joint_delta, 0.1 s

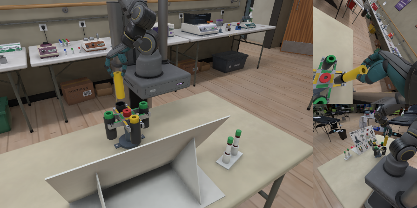R joints 132 29 114 129 -59 88 129, 250 -231 275, 1 1 -100, -59 -81 -1, 25, tips 12 21 104, 18 58 105, 3 59 105. Torso joints 564. Base. Camera 928 -457 542, -75 43 -49, 50 86 -1

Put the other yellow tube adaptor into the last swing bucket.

R483481453526489457528485t501515496i499491497m500495498 B500500500
